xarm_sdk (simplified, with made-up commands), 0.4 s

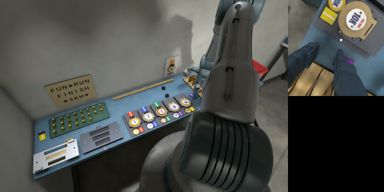R 302 -497 21, -3 10 -99, 100 -3 -3, 38. Base. Camera 34 182 733, 51 -46 -73, -67 -74 0
arm.set_servo_cartesian([301.6, -497.2, 21.1, -178.1, -5.5, 88.3])
arm.set_gripper_position(360)
base.move(0.0, 0.0, 0.0)

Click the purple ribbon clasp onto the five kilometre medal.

arm.set_servo_cartesian([336.4, -497.0, 15.5, -178.2, -6.0, 88.4])
